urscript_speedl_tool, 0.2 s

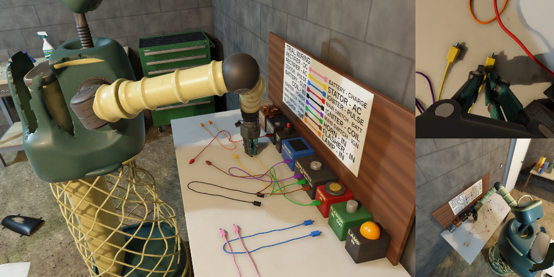R 135 824 1238, 0 100 1, 87 0 50, 13. Base. Camera 850, -4 51 86, 100 9 0

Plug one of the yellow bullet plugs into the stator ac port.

speedl(in_tool([0.023, 0.013, -0.159, -0.01, 0.00, 0.61]), a=5)
rq_move(255)
set_base([0.000, 0.000, 0.00])
